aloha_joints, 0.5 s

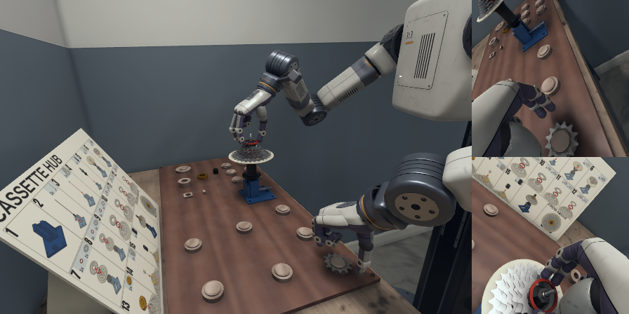R joints 48 14 -48 107 29 -93 33, 541 14 1016, 1 1 -100, 90 44 2, 37, tips 15 19 124, 24 71 125, 6 71 125, -10 41 62, -21 40 56. L joints 45 88 -86 124 82 -20 -26, 352 291 867, 3 -3 -100, -58 81 -4, 70, tips 15 -4 125, 24 -89 125, 6 -89 126, -9 -40 66, -22 -39 59. Torso joints 756. Base. Camera 488 693 1210, 13 -93 -34, -99 -13 -5
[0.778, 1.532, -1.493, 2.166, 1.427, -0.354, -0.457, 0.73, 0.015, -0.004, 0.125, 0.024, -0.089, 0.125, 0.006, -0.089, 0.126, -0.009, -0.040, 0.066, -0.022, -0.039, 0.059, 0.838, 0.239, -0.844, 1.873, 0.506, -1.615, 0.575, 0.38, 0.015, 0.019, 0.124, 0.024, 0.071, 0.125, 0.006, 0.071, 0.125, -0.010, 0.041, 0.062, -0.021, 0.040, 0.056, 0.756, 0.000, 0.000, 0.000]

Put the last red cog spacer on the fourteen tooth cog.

[0.753, 1.502, -1.508, 2.135, 1.389, -0.322, -0.443, 0.64, 0.015, -0.009, 0.125, 0.024, -0.085, 0.125, 0.006, -0.085, 0.126, -0.010, -0.040, 0.065, -0.021, -0.039, 0.059, 0.849, 0.228, -0.863, 1.856, 0.497, -1.637, 0.572, 0.23, 0.015, 0.023, 0.124, 0.024, 0.068, 0.125, 0.006, 0.069, 0.125, -0.010, 0.041, 0.062, -0.021, 0.040, 0.056, 0.756, 0.000, 0.000, 0.000]
